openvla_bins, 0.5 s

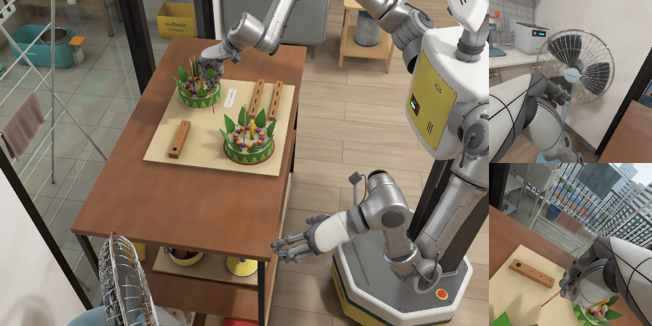R -104 -255 1483, -1 67 74, -96 -23 19, 0, tips 17 44 134, 26 55 136, 7 56 135, -10 44 69. L 118 167 1113, -56 15 81, 68 -49 55, 104, tips 9 10 133, 25 -112 135, 6 -113 135, -11 -113 131. Camera 1155, -3 -69 -73

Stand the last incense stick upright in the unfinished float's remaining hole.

193 164 124 129 109 117 0 128 128 128 128 128 128 128 128 128 128 128 128 128 128 128 128 128 128 255 128 128 128 128 128 128 128 128 128 128 128 128
